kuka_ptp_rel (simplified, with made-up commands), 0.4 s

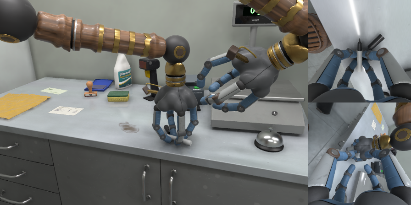R joints -24 86 121 87 -60 -106 -73, 730 -165 195, 11 80 -59, 99 -1 17, 49, tips 0 -34 179, 35 0 179, 0 34 179, -35 0 179. L joints 5 60 -82 53 60 -78 -91, 766 -47 17, 0 0 -100, 77 63 0, 27, tips 0 24 178, 23 0 178, 1 -23 178, -23 0 178. Torso joints 530. Camera 81 -337 430, 82 44 -36, 46 -89 -3

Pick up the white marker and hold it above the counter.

R: PTP_REL {A1 -0.08, A2 0.05, A3 -0.01, A4 0.23, A5 0.00, A6 -0.08, A7 -0.14}
R: GRIP(49.5)
L: PTP_REL {A1 0.43, A2 0.34, A3 0.15, A4 1.33, A5 -0.07, A6 -0.93, A7 0.64}
L: GRIP(12.2)
